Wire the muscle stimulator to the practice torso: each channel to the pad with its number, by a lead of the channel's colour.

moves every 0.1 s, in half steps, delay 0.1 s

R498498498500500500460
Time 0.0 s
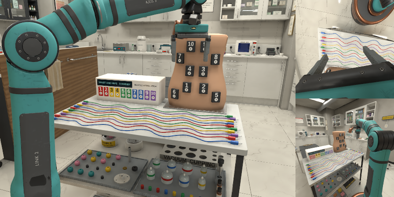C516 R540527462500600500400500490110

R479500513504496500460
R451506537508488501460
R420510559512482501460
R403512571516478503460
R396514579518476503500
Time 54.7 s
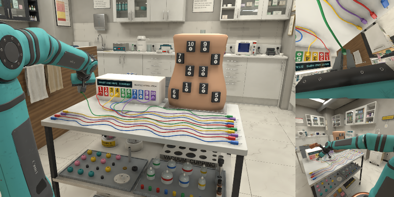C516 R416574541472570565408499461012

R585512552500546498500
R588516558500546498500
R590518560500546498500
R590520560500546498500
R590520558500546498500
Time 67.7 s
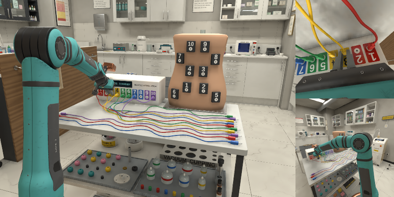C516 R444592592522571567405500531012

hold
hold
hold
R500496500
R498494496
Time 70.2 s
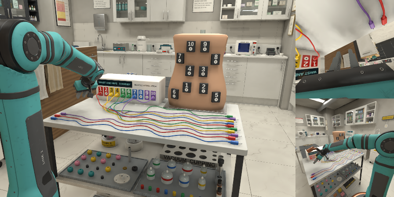C516 R406586547450570550430501429024

R454522441498454500500
R454522441498454500500
R458522443498456500500
R462518447498460502500
R471514458498470500500
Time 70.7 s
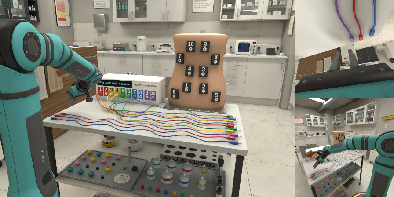C516 R397591535437571532456501410024

R480510471498478500500
hold
hold
hold
R500498498
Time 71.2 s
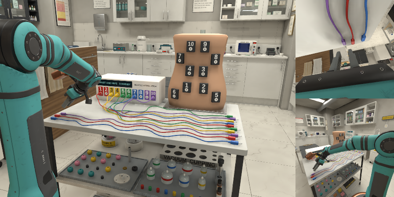C516 R393593531433571523467500406024

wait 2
R484524503502498500500
R470548506502494500500
R472558506
R486546503
R496524500
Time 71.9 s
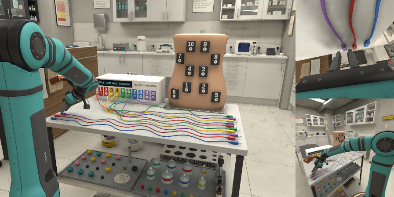C516 R389601532433571522470500405024

R498510498
hold
hold
R500498498500500500476
hold
hold
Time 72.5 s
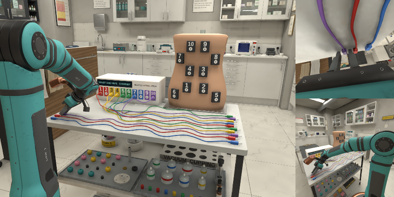C516 R389603532433571522470500405021

hold
R506480498500506500500
R516446499500516500500
R538422503500528500500
R563422510500538500500
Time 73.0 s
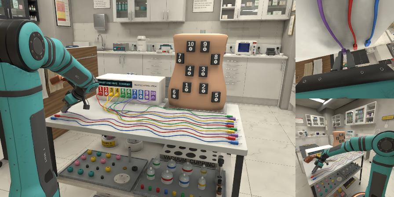C516 R391598532434571525464500407012

R589440520500544500500
R605460525502546500500
R614472528502546498500
R616476528500546498500
R616478526500546498500
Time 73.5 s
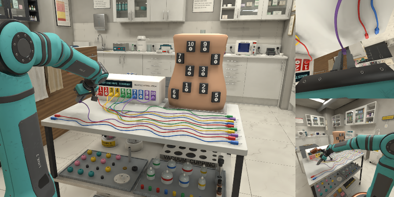C516 R415586538448570548432500427012

R616480526500548498500
R617482524500548498500
R614484526500546498500
R613488524500546498500
R611492524502546498500
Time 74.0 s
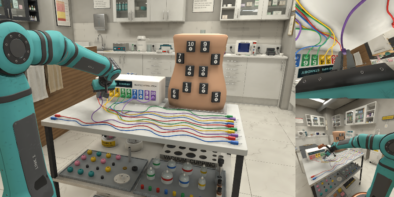C516 R439582543466571562412499453012

R611494522502548498500
R609494522500546498500
R607496521500546498500
R607498519500546498500
R607502519500548498500
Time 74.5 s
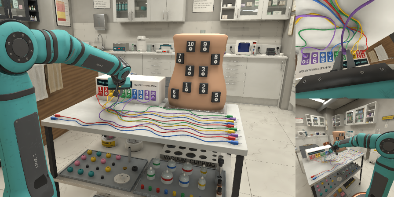C516 R464581549491571570401499487012

R607500517500548498500
R603508521500546498500
R599526523500544498500
R580546534500536498500
R555560546500524498500
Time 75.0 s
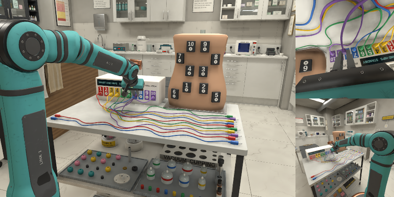C516 R488584553516571569403499523012

R531554550
R517534547
R510510533
hold
R500496504
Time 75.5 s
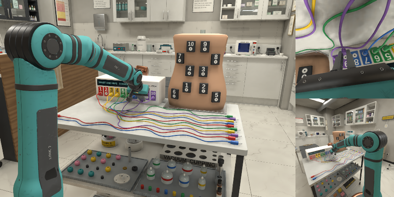C516 R495593564521571567405500530012

hold
hold
hold
R506490502492500503500
R514484505484502505500
R515486513484502505500
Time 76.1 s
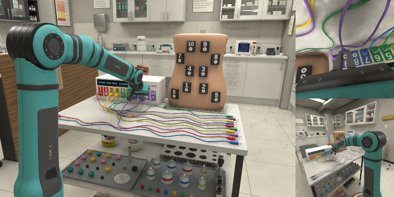C516 R496592564520574564405500531012

R511492517
R506496522
R506496524
R506496522
R507496521
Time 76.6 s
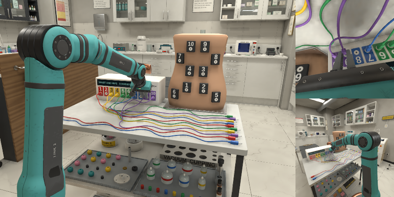C516 R498591569520577561405500531012

R507498521
R506496522
R506496524
R508496529
R508496529
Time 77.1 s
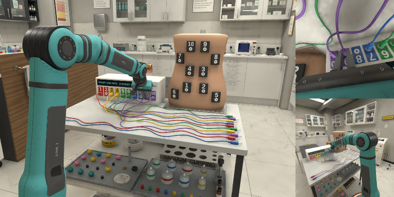C516 R499592572519578559405500531012

R508496527
hold
hold
R505496518
R507496521
hold
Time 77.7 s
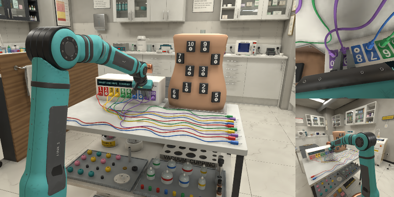C516 R500591574519579559405500531012

hold
hold
R501498508510500497500
R500498502514500495500
R500500500516500495500
R500498500512500497500
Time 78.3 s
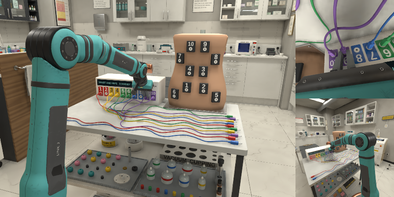C516 R500592574520577561405500531012

R500498500508500499500
R500498500504500498510
R500498500502500498508
hold
R498498500
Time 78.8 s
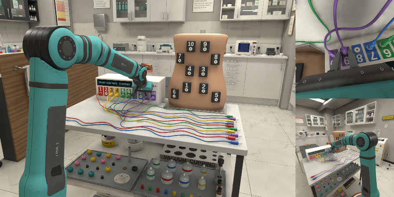C516 R500592574521573565405500531020

R498498498
R497500492504500498500
R493500485508500499500
R493500485
R497496490504500498500
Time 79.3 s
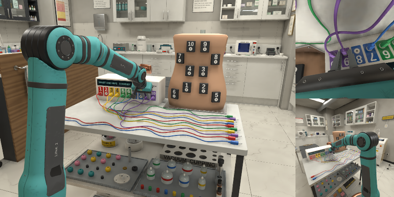C516 R499592573522571567405500531020

hold
hold
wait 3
R496496500
hold
hold
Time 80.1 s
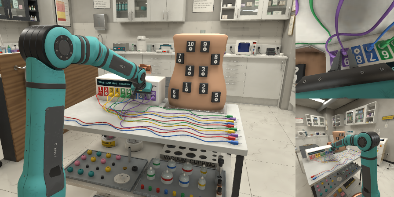C516 R499592573522570568405500531020

hold
R498496498500500500480
hold
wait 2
R498498500
R501498510
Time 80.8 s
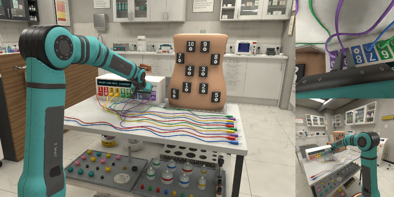C516 R499592573522570568405500531012

R504498522
R504498524
hold
hold
R500498506
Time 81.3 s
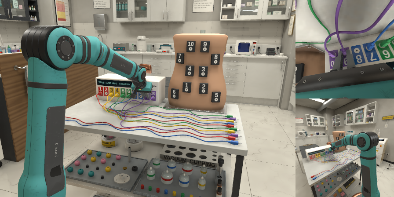C516 R500592574522572566405500531012

R498498500
R496498498
R496498498504500500512
hold
hold
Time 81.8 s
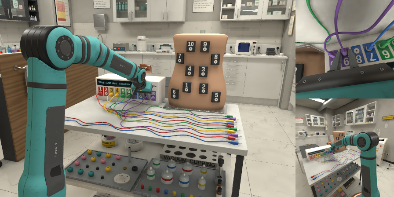C516 R499592574522570568405500531024

hold
R498492496
R495474486
R488452473500498500500
R469430454500494500500
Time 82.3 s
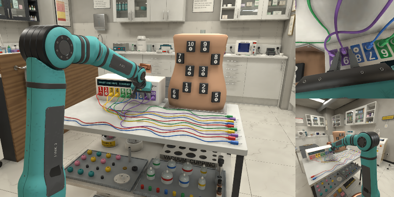C516 R499589572522570568405500531024

R450426442500486500500
R422444442500474500500
R401474449500462500500
R387496456500456500500
R385504458500454500500
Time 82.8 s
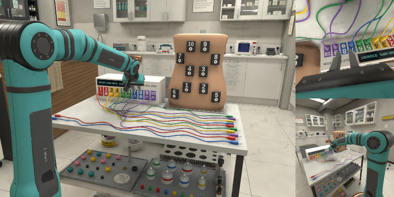C516 R484579561510570571401500513024

R383504458500454500500
R383506458500452502500
R385508456500452502500
R385508456500452502500
R385510454498454502500
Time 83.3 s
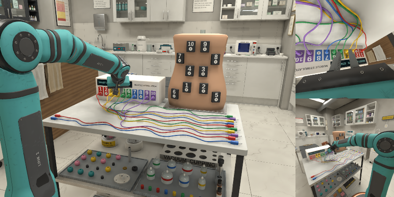C516 R457581552484570570403501477024

R385510454498454502500
R385514454500454502500
R385516454500452500500
R385518452500452500500
R387518450498454502500
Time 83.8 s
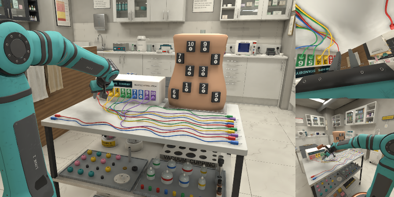C516 R428584540459571558420501441024

R387520450498454502500
R387522450498454502500
R389522450500452502500
R391520452500454502500
R399520455500456500500
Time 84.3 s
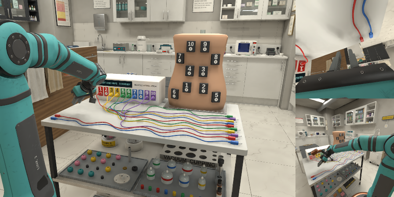C516 R405589531442570541443501418024

R411518460498462500500
R434512467498472500500
R457508479498482502500
R479504489500490502500
hold
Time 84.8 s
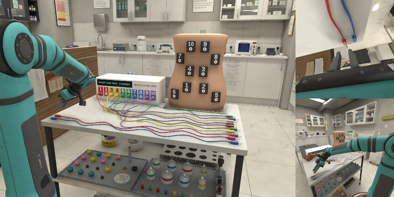C516 R389592523434571526464500407024

hold
hold
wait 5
R486524505
R471548510
R471560510
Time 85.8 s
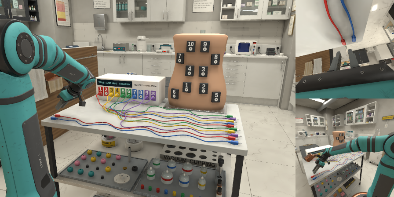C516 R387595524434570525465500406024

R484548503498500500500
R496526498
hold
hold
hold
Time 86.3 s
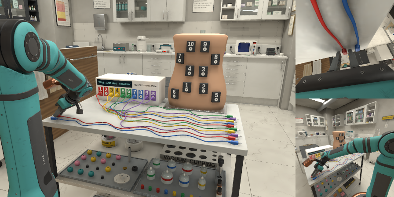C516 R384603525434571524465499406024

R500498500500500500476
hold
hold
hold
R504478496502506500500
R510444497502516500500
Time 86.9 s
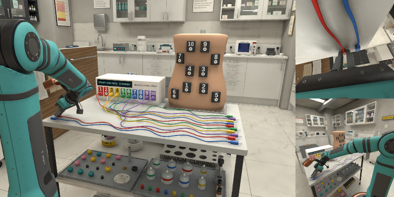C516 R384603525434571524465499406012

R517416493502528498500
R519408489500538498500
R517416487500544500500
R517430485502546500500
R517442489502546500500
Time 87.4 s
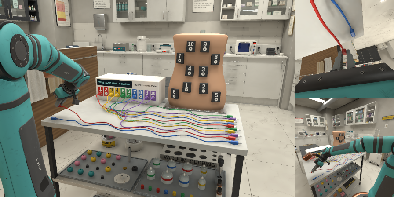C516 R387587524441571538445499417012

R519448493502546500500
R524456506500546500500
R529464518500546500500
R536474535500544498500
R543484549502544498500
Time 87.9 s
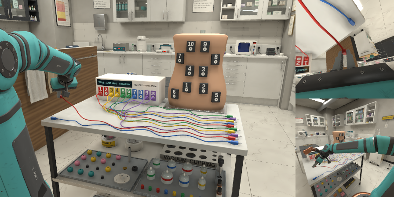C516 R392576524459571557418499442012

R550492564502546498500
R553500574502546500500
R558506584500546500500
R563512597500546500500
R567516603500546498500
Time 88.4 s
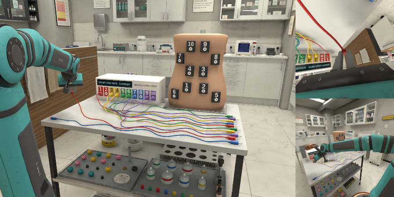C516 R404575539482571568403499475012

R569518605502546498500
R569520605502546498500
R569520603502548498500
R565534599500544498500
R556556590500538498500
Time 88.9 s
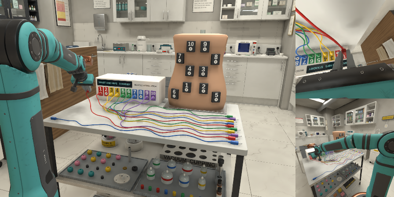C516 R420580565510571570401499515012

R547568579500528498500
R535562571500516498500
R524542556500508498500
R515520539
R506502522
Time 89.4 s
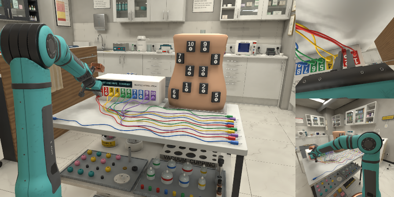C516 R429592581521571567405500530012

R503498510
hold
hold
hold
hold
R509494509502500500500
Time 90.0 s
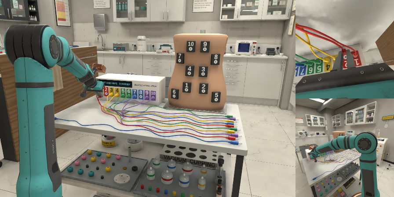C516 R430593585522571567405500531012

R519492519
R520492527
R514494529
R508496525502500500500
R507496521
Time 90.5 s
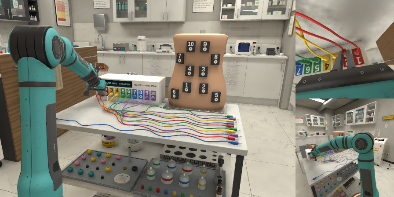C516 R433593591522570568405500531012

R507498521
R506498522
R508498525
R508498525
hold
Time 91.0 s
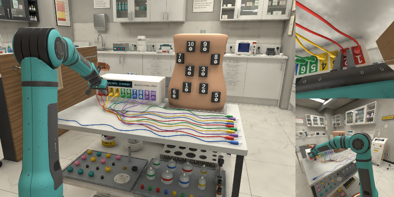C516 R434592594522571567405500531012

R505498514
hold
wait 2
R502498506
R500498498
hold
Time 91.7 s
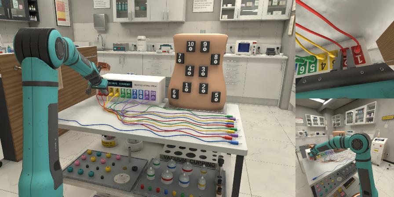C516 R435592595522571567405500531012

R500498498502500498512
R500498498
hold
hold
R498492494
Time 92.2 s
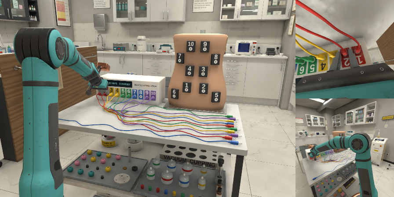C516 R435593595522570568405500531024

R495476486
R490454471500498500500
R481430451500492500497
R471424432500484502500
R461444423500472502500
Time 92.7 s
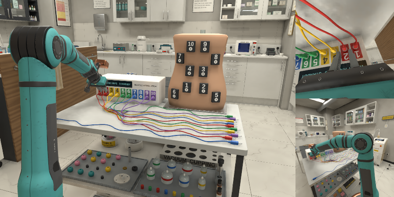C516 R432584589520570568404501528021

R455474425500462500500
R453498429500456500500
R453504431500454500500
R453504427500454502500
R453504427500454502500
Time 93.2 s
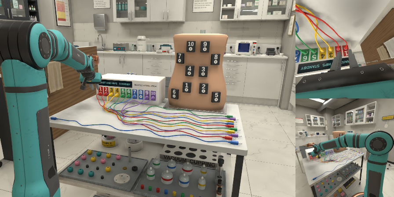C516 R423580573501570571400501501021

R453506427500454502500
R453508427500454502500
R453508425500454502500
R453512425498454500500
R453512423498454500500
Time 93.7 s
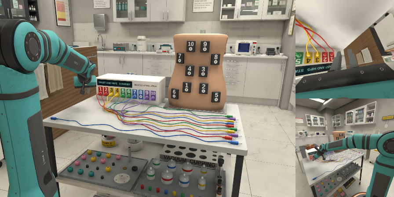C516 R412581557476570567406500466021

R453516425498454500500
R455516423498454502500
R455518423498452502500
R455520421498452502500
R455520421498454500500
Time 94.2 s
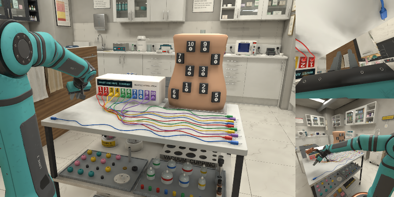C516 R401586538451570552427501431021

R457520421498454500500
R457522421498454500500
R461520425498456502500
R463518429498460502500
R472514444498468500500
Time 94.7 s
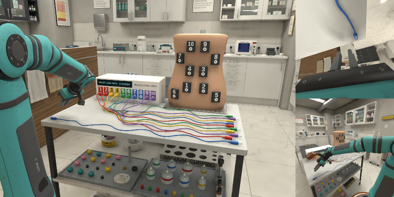C516 R392590522438570534453501412021

R481510459498478500500
R490506477498488500500
R497502490498494500500
hold
R500498498
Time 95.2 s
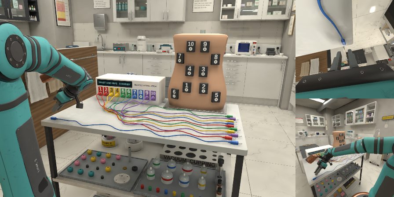C516 R387593514433571523468500405021

hold
hold
hold
R486524503
R471548508500498500500
R471558510
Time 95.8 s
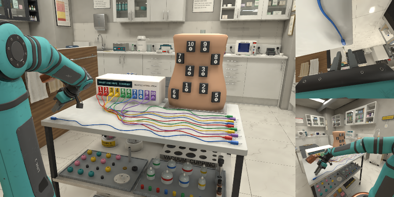C516 R387593514433571522468500405021

R484546505
R496526500
hold
hold
R500498498
